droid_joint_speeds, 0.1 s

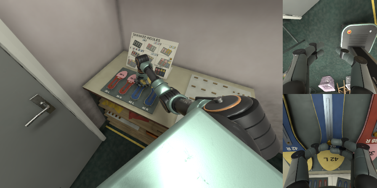R joints 34 19 67 16 -102 -34, 579 -390 875, 0 0 -100, 90 44 0, 4, tips 0 -12 130, 12 11 130, -12 7 130. L joints -38 9 128 0 -92 89, 207 290 774, -3 13 -99, -11 -99 -12, 30, tips 0 24 145, 12 -23 147, -12 -23 147. Torso joints 758. Base. Head -36 52. Camera 113 -45 1512, 50 -36 -79, -59 -81 0

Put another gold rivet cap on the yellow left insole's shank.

[-0.04, 0.04, -0.01, 0.12, 0.08, -0.09, 1.00, 0.000, 0.000, 0.000, 0.000, 0.000, 0.000, 0.000, 0.000, 0.000, 0.00, 0.00, 0.00, 0.00, 0.00, 0.00, 0.76, 0.000, 0.000, 0.000, 0.000, 0.000, 0.000, 0.000, 0.000, 0.000, 0.000, 0.000, 0.000, 0.00, 0.00, 0.00]
